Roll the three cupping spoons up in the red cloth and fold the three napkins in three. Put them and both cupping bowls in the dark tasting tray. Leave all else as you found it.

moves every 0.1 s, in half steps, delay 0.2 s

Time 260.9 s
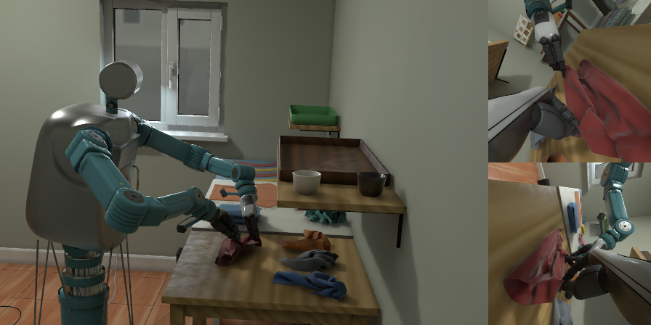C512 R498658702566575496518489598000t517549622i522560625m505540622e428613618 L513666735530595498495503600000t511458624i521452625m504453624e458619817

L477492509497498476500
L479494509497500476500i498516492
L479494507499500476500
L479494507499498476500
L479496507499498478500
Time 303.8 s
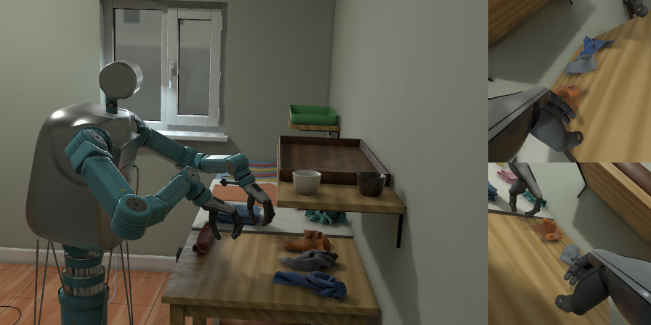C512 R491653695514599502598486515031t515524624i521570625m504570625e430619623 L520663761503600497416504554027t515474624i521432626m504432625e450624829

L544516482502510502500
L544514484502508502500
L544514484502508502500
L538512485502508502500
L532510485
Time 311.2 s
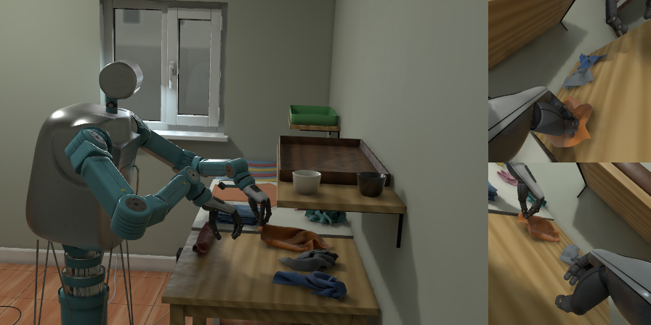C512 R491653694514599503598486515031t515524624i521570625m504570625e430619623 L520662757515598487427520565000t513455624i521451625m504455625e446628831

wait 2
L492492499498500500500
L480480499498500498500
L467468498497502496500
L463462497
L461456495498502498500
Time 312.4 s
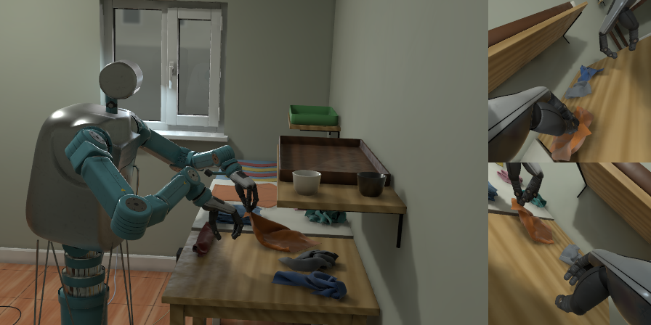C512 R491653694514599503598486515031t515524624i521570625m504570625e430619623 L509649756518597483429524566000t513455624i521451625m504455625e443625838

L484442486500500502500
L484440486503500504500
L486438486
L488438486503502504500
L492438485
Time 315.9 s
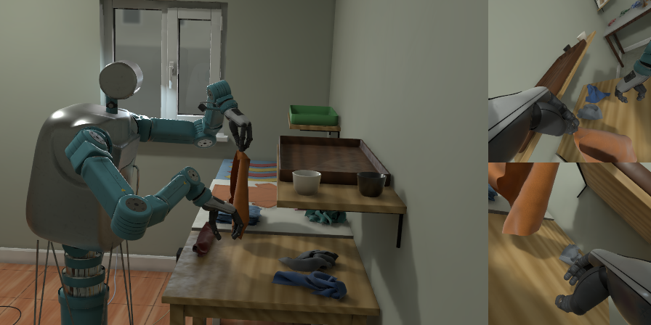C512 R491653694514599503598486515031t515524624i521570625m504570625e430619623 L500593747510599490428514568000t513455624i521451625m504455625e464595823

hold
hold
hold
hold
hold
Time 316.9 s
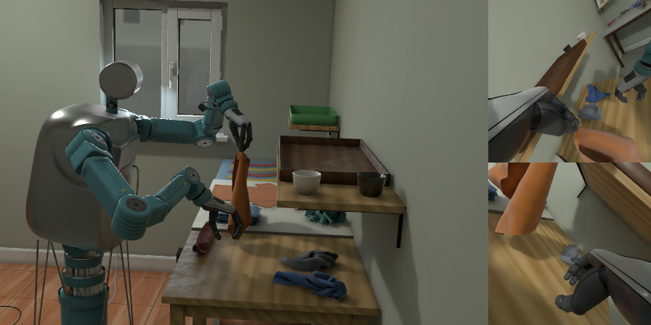C512 R491653694514599503598486515031t515524624i521570625m504570625e430619623 L500593747510599490428514568000t513455624i521451625m504455625e464595823

hold
hold
hold
hold
hold
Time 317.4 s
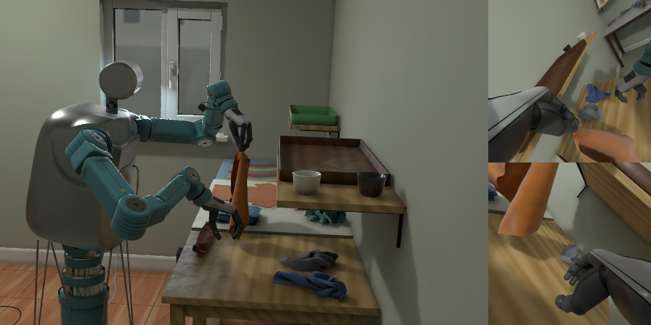C512 R491653694514599503598486515031t515524624i521570625m504570625e430619623 L500593747510599490428514568000t513455624i521451625m504455625e464595823

hold
hold
hold
hold
hold
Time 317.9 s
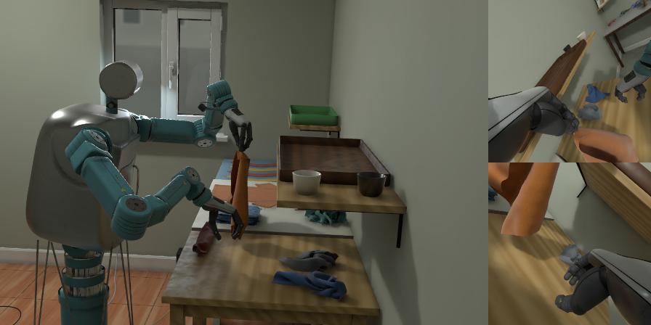C512 R491653694514599503598486515031t515524624i521570625m504570625e430619623 L500593747510599490428514568000t513455624i521451625m504455625e464595823

hold
hold
hold
hold
hold
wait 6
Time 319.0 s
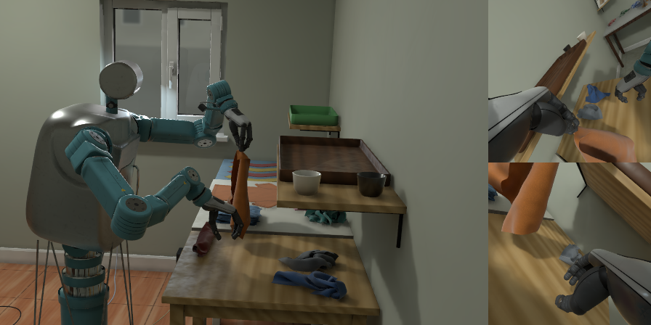C512 R491653694514599503598486515031t515524624i521570625m504570625e430619623 L500593747510599490428514568000t513455624i521451625m504455625e464595823

hold
hold
hold
hold
hold
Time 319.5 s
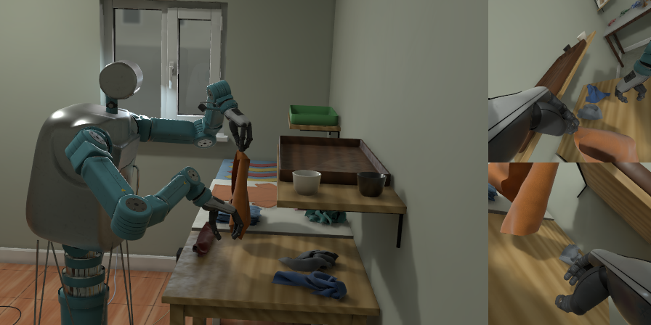C512 R491653694514599503598486515031t515524624i521570625m504570625e430619623 L500593747510599490428514568000t513455624i521451625m504455625e464595823

hold
hold
hold
hold
hold
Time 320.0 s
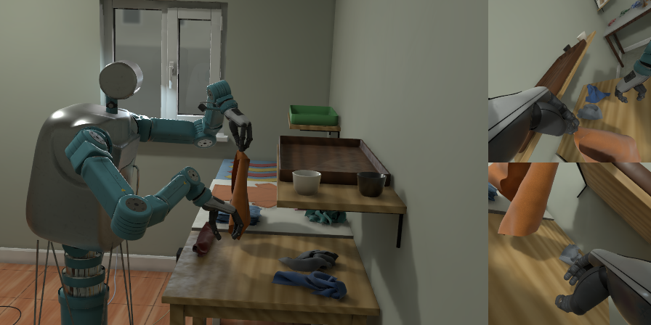C512 R491653694514599503598486515031t515524624i521570625m504570625e430619623 L500593747510599490428514568000t513455624i521451625m504455625e464595823

hold
hold
hold
L500500500500506500500
L500500500500514500500
L500500500502522502500
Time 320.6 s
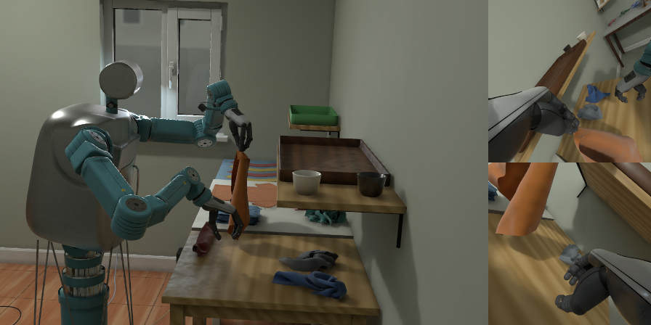C512 R491653694514599503598486515031t515524624i521570625m504570625e430619623 L500593747510599490428514568000t513455624i521451625m504455625e464595823

L500500500502528502500
L502498500502530500500
L502500500500530500500
L500500500500530500500
L500500500502530502500
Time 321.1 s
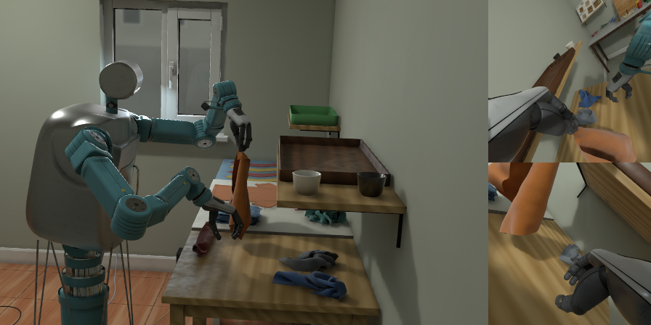C512 R491653694514599503598486515031t515524624i521570625m504570625e430619623 L500593747508599490441513579000t514455624i521451625m504455625e464595823

L500500500502530502500
L502500500502530500500
L502500500502532500500
L500498500502532500500
L500500500502530502500
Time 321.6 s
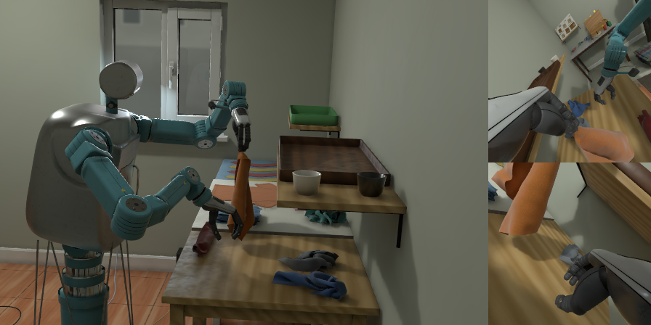C512 R491653694514599503598486515031t515524624i521570625m504570625e430619623 L500593747504599489467512594000t514455624i521451625m504455625e465595820

L500500500502530502500
L500500500502530500500
L502500500502528500500
L502500500502526500500
L500500500502522500500
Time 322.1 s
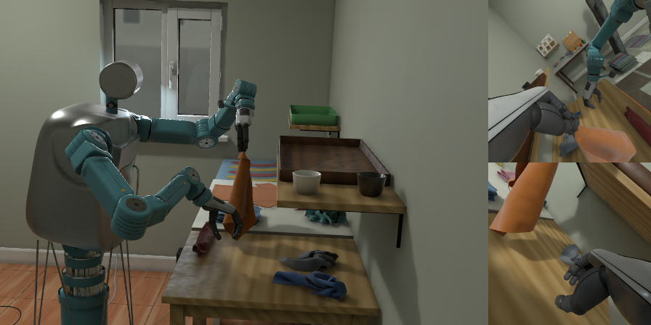C512 R491653694514599503598486515031t515524624i521570625m504570625e430619623 L500593747501599490495510599000t514455624i521451625m504456625e466594816

L500500500500518500500
L500500500500512502500
L500500500500506500500
hold
hold
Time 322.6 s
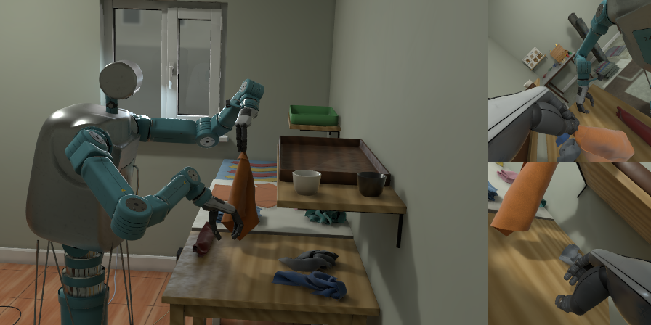C512 R491653694514599503598486515031t515524624i521570625m504570625e430619623 L500593747499600491513510599000t514455624i521450625m504456625e467592812

hold
hold
hold
hold
hold
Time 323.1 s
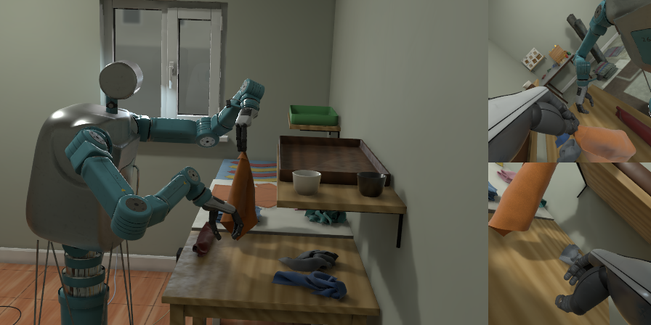C512 R491653694514599503598486515031t515524624i521570625m504570625e430619623 L500593747499600491514509599000t514455624i521450625m504456625e467592812

hold
hold
hold
hold
hold
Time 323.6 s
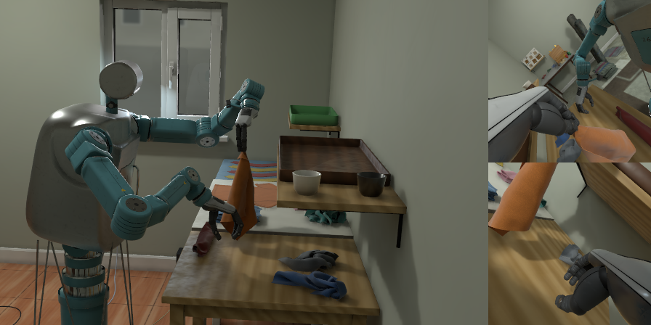C512 R491653694514599503598486515031t515524624i521570625m504570625e430619623 L500593747499600491514509599000t514455624i521450625m504456625e467592812

hold
hold
hold
hold
hold
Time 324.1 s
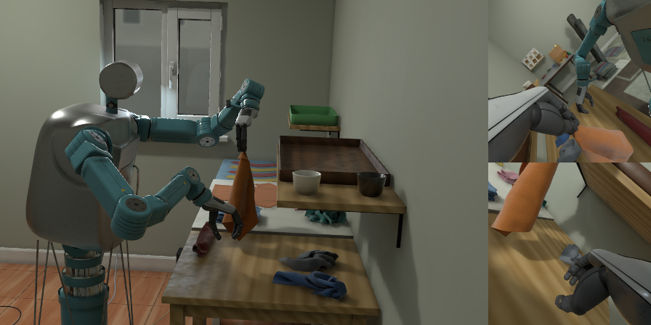C512 R491653694514599503598486515031t515524624i521570625m504570625e430619623 L500593747499600491514509599000t514455624i521450625m504456625e467592812

hold
hold
hold
hold
hold
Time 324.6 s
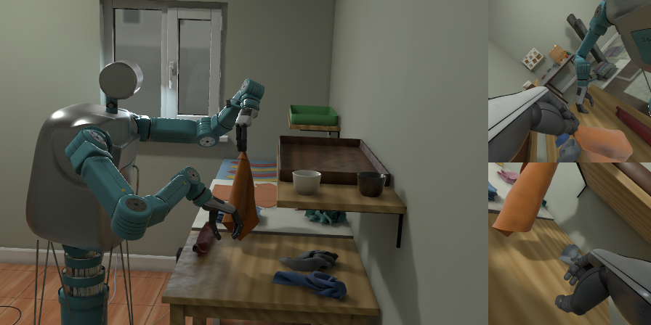C512 R491653694514599503598486515031t515524624i521570625m504570625e430619623 L500593747499600491514509599000t514455624i521450625m504456625e467592812

hold
hold
hold
hold
hold
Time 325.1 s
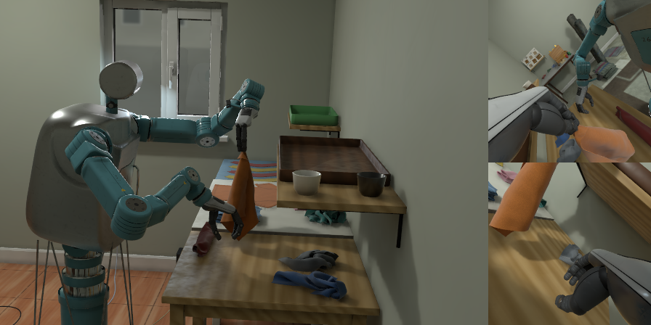C512 R491653694514599503598486515031t515524624i521570625m504570625e430619623 L500593747499600491514509599000t514455624i521450625m504456625e467592812

hold
hold
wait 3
R497500505504502499500t500496500i500504500m500504500 L502500498500496500500
R493500511508504499500 L502500498500490500500
R491500519512504498500 L504502497500484500500
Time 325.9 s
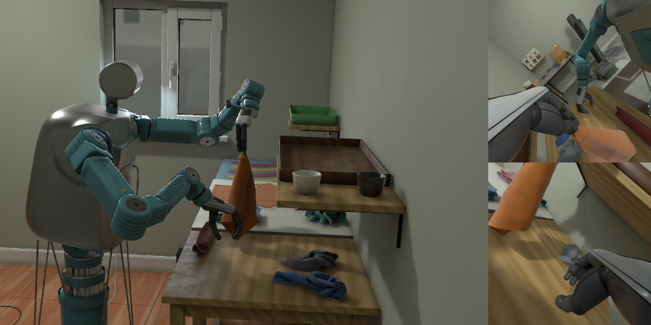C512 R491653694514599503598486515031t515524624i521570625m504570625e430619623 L500593747499600491514509599000t514455624i521450625m504456625e467592812

R489500524516506498500 L504502497500478500500
R490500528520506499500 L506502497500476500500e496500517
R488500530522506499500 L505502495500474500500
R488498532522508497500 L505502495500472500500
R488498530522508497500 L505502495500470500500
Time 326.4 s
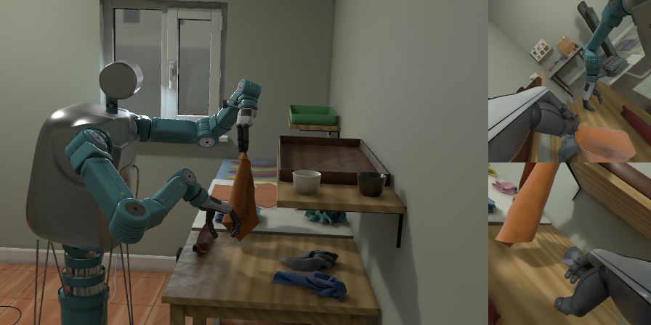C512 R489653700515598514598484509039t515520624i521574625m504574625e429622624 L501594746500600491499509600000t514455624i521451625m504456625e467593814

R488498530524508499500 L507502495500470500500
R490498532524508499500 L505502495500472500500
R490498532524508497500 L505502495500472500500
R490498532524506497500 L505502495500472500500
R492498531524506499500 L505502495500472500500
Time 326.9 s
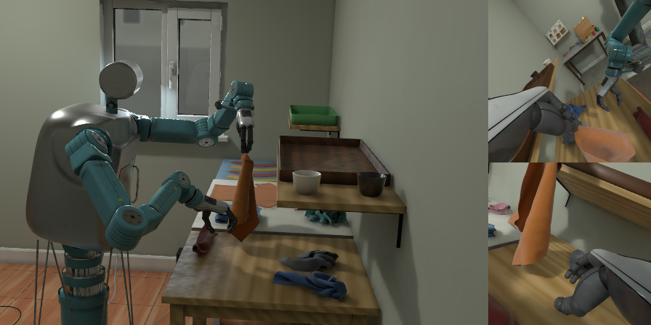C512 R486653709518593533598481498039t515520624i521574625m504574625e426628626 L503594744503600492473509596000t514455624i521451625m504456625e466593817

R494498531526508498500e488522514 L507502495500472500500
R494496531526510498500e486524514 L507502495500472500500
R494496531526510496500e484528518 L507502493500470500500
R494494533528508496500 L505502493500470500500t502502500i500499500m500494501
R494494531528508498500 L507504493500472500500
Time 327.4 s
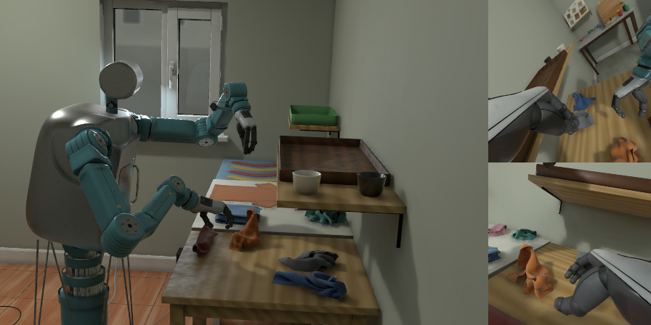C512 R484651718523583551597481487039t515520624i521574625m504574625e423635630 L505595743504600493449509586000t514455624i521451625m504456625e466593818

R496492531528510498500 L505502495500472500500t501502500
R498492529528510496500 L505502495500472500500t500497498i500505498m500498500
R498494527526510496500 L503502495500474500500i500504498
R498494527526508498500 L504502497500478500500t500498499i500503499
R500494526528508498500 L502500500502486500500t500497499
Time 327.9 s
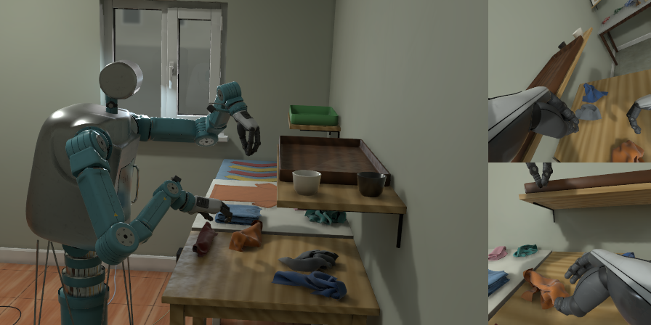C512 R483649726530567568595483474039t515520624i521574625m504574625e417643636 L506595742506600494429508569000t515457624i521448626m504451625e466592817

R501496524528510496500e473524526 L502500498502492500500t500498499
R501496522528510496500e473524526 L502500498500494500500
R501496520528508498500e470526528 L502502498500494500500
R503496520526508498500e470526532 L502502500500496500500m499499501
R502494518524508497500e472522532 L500500500500496500500
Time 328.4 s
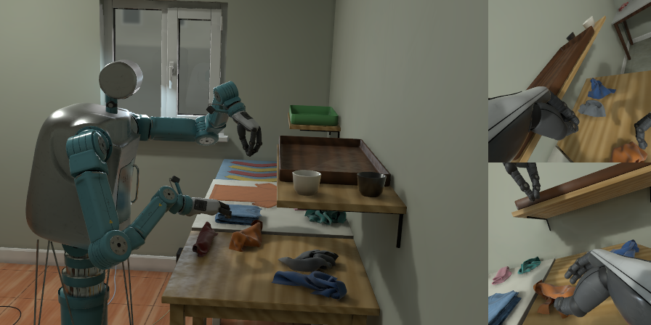C512 R484647733538548579592489463039t515520624i521574625m504574625e411650643 L507596741506600495420508560000t515456624i522448626m504451624e466591815

R502496516522508497500 L500500500500496500500i500502499
R502498512520508499500 L500500500500496500500m500499500
R503496510516506498500
R503498510514504498500 L500500500500498500500t500498499
R501498508512504498500 L500500498500498498500
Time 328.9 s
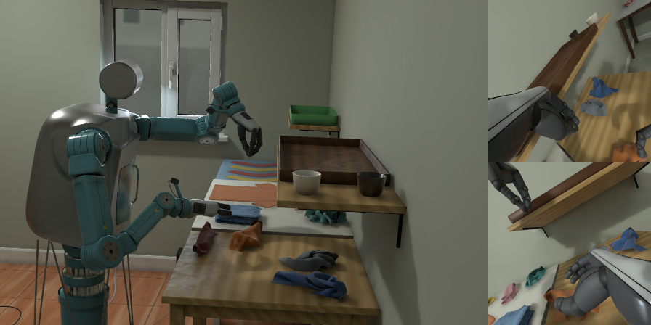C512 R484645738543531585590496456039t515520624i521574625m504574625e404656651 L507596741507600495418508557000t514457623i522448626m503451625e467591815

R501498504510504499500 L500500498500498498500
L500500500500498500500
hold
R500500502
hold
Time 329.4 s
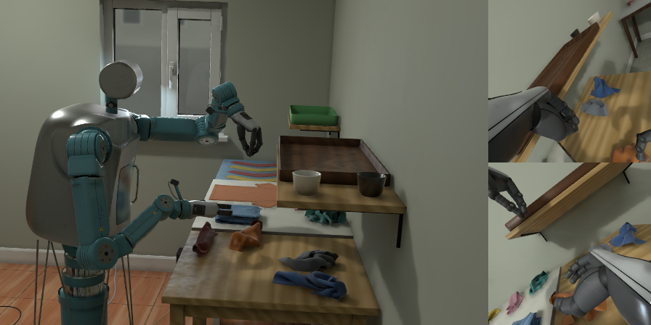C512 R485644739547521586588499452039t515520624i521574625m504574625e400658655 L507596741507600495417509555000t514457623i522448626m503450625e467591815

hold
hold
R503500506496496501500t500505500i500496500m500495500 L499500508t500501499i500499500m500498500
R508502513492492499500 L499500518t500509501i500492501m500491501
R513502518488490498500t500505500i500496500m500495500 L498500527500502500500t500518501i501484501m500488500
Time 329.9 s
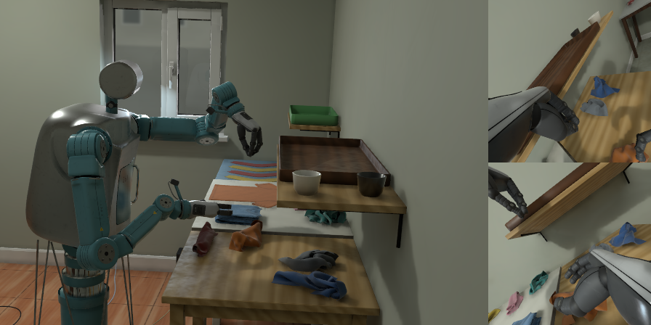C512 R485644740547521586588499452039t515520624i521574625m504574625e400658655 L507596741507600496417508555000t514457623i522448626m503450625e467591815

R513502520484488498500t500504500i500496500m500495500 L496502531t500519501i500482500m501485500
R515502524479486497500t500503500i500496500 L495504535m501487500
R518502528477484497500i500499500m500499500e563476489 L495506539i499495500
R518504530477482497500t500510498i500494499m500496499 L494506543500502500500t501502500i499499500
R520504530477480497500t500501500i500499500m500499500 L492508544t501500500
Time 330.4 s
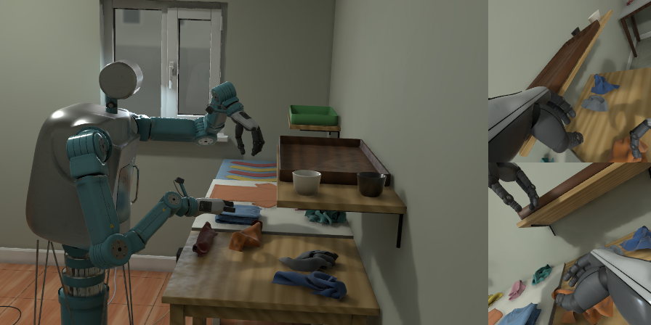C512 R488645745539531586592492461025t515527624i521567625m504566626e409655654 L507596748507600495417508556029t514476624i523430626m504434625e465592820

R520504528475480495500t500506499i500495499m500497499 L492510542500502500500
R520504526475482495500t500496501i500502501m500502500 L492510542500502500500t500499500i499501499
R520504526475482497500 L492512542
R520504526475482497500 L491510540500502500500
R521504523475480497500 L489512538
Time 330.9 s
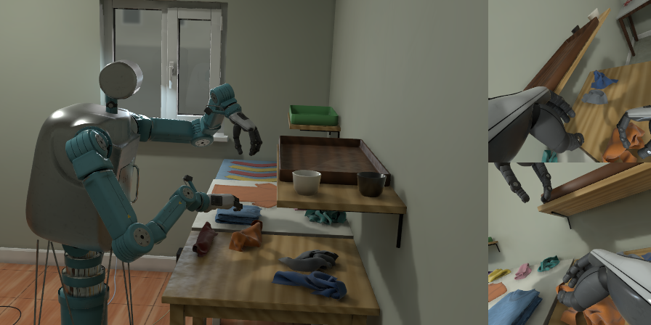C512 R493647753525550583597482481019t515531624i521564625m504565625e426648653 L504599760507600495418509557032t515477624i521430625m504430625e460595830

R519504522477480497500 L489514538
R519506522477482495500e551452505 L489520538500502500500
R519508522475482495500e550452509 L487526538
R521508519475482497500e546452512 L485532538500502502500e465512541
R519508520477482497500 L485536538
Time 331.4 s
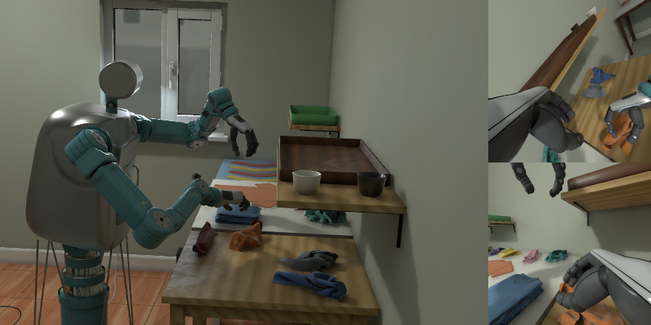C512 R498649759514567573597477502023t515528624i521566626m504566625e440637655 L502603770508600495419509558032t515477624i521430625m504430625e454599839

R519508518477482495500 L483540537500502500500
R519508518475480495500 L483544535500502500500
R520508515475480497500 L484544532
R520508515475482497500 L484544530500502500500
R522508513475482497500 L485544526
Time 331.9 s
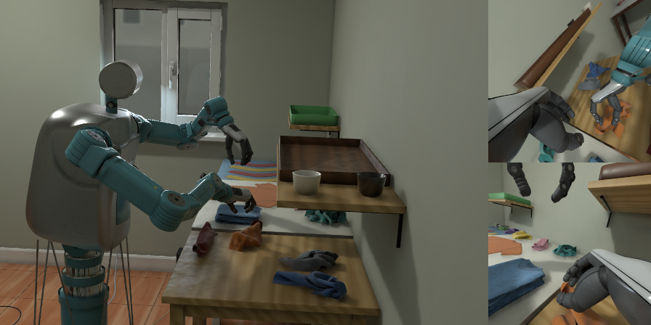C512 R502652763505581558594476524023t515528624i521566626m504566625e451625659 L497613780507600495420509559032t515477624i521430625m504430625e444603850

R522506515477482495500 L485542524500502500500
R524504513477482495500 L487540520
R522504511475482497500 L488536518
R523502509475482497500 L490536516
R525504509475482495500 L490534514500502500500
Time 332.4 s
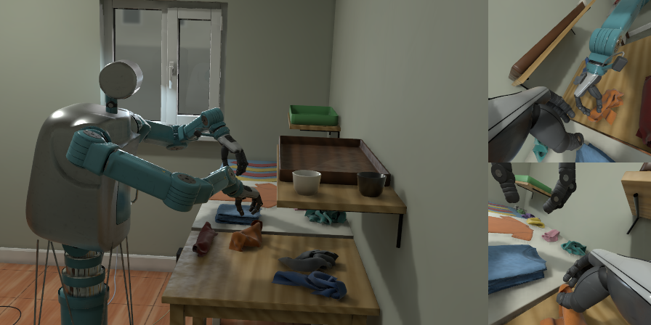C512 R508654766500592540588481544023t515528624i521566626m504566625e458613667 L494624786507600495421509561032t515477624i521430625m504430625e433606857

R525504509477482495500e512460545 L490534514
R525502509477482497500 L491532511
R525500509479484497500 L491532511
R523502507479484497500 L493528509
R521502505481486497500 L493524507
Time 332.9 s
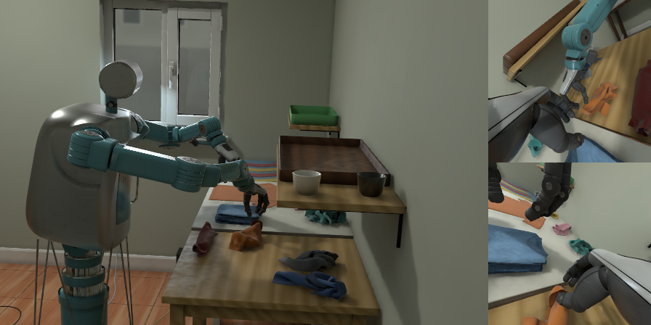C512 R514655767498598521579489560023t515528624i521566626m504566625e462602678 L491632789507600495421509561032t515477624i521430625m504430625e426607861

R519502503483488496500 L494522503500502502500
R517500504487490496500 L496520503
R514500502490492497500 L498516502
R512500502490494497500 L498512502
R510500501492494499500 L498510500
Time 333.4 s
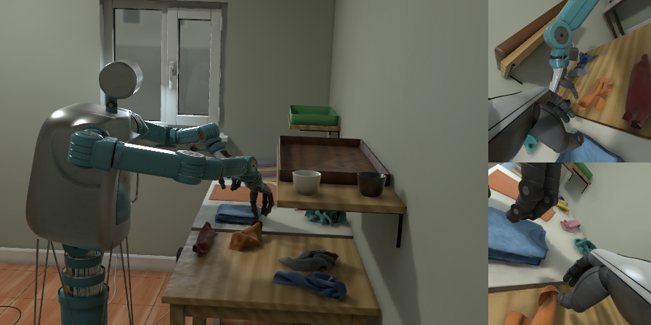C512 R520656768499600505571497571023t515528624i521566626m504566625e461599689 L490639791506600495422508562032t515477624i521430625m504430625e422607863

L498506500
hold
hold
R502508502
R504518501
R504522501
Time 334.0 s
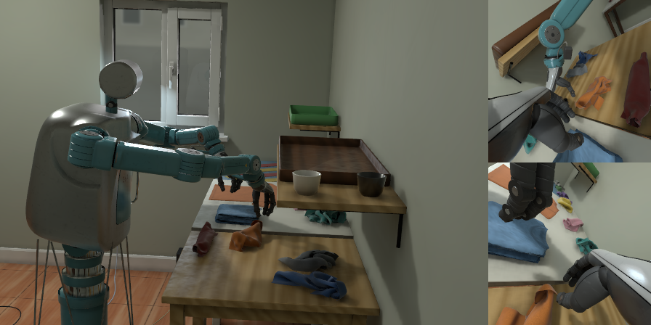C512 R521656768499600500568500573023t515528624i521566626m504566625e460599694 L489641791507600495422508562032t515477624i521430625m504430625e421607863

R504524499
R502526500
R502524500
R500520500
R500516500
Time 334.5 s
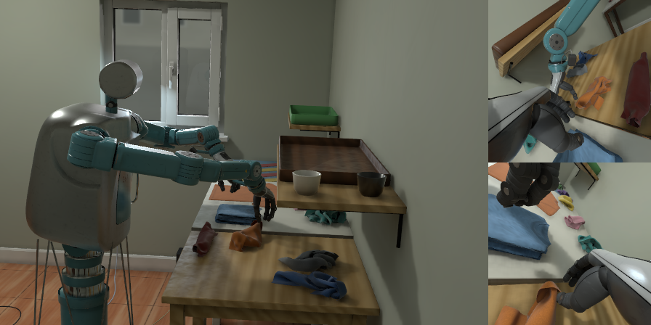C512 R522662768499600500569501573023t515528624i521566626m504566625e459602697 L489641791507600495422508562032t515477624i521430625m504430625e421607863

R500510500
hold
hold
hold
Rt500505500i500494500m500495500
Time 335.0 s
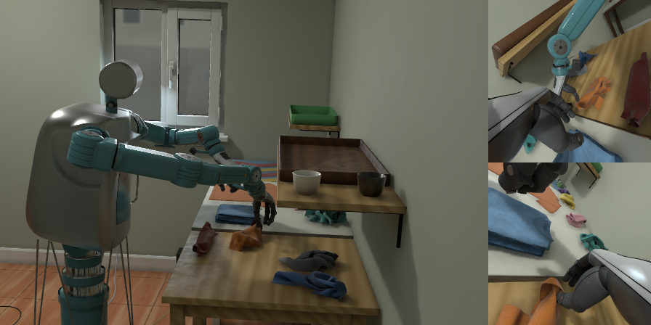C512 R522665768499600500568500573023t515528624i521566626m504566625e458604698 L489641791507600495422508562032t515477624i521430625m504430625e421607863

hold
R498500498t500505500i500494500m500495500
Rt500504500i500494500m500495500
R497500496t500504500i500494500m500495500
Rt500504500i500493499m500495500
R499500496t500504500i500493499m500495500
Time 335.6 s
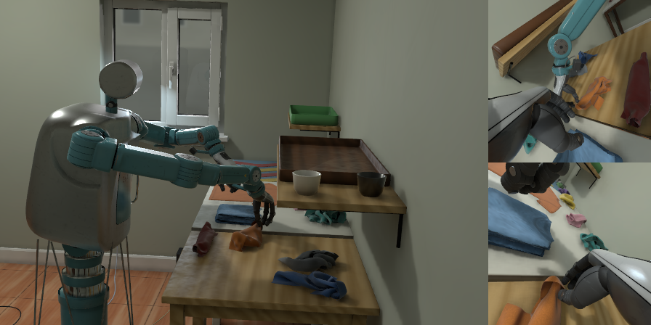C512 R522665768499600500569500573009t516534624i521558626m504559625e458604698 L489641791507600495422508562032t515477624i521430625m504430625e421607863

R498498498t499504500i500494499m500495500
Rt499504500i500495499m500495500
Rt500505500i500495499m500495500
Rt500507500m500495500
Rt500508499m500496500
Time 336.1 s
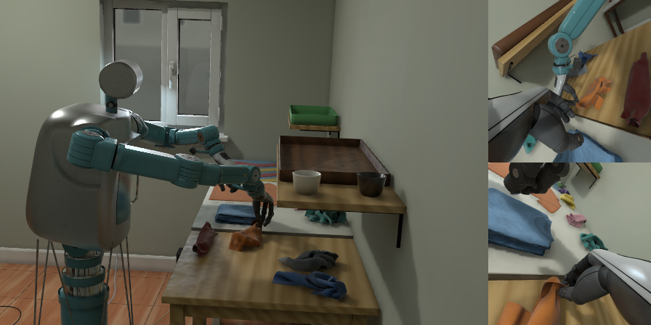C512 R521665767499600500568500573000t515538625i522551626m504552625e459604696 L489641791507600495422508562032t515477624i521430625m504430625e421607863

Rt500508499
Rt501511496i498493497m500497498
Rt502518493i498488495m500495496
Rt503525491i497484493m501492496
Rm501493497
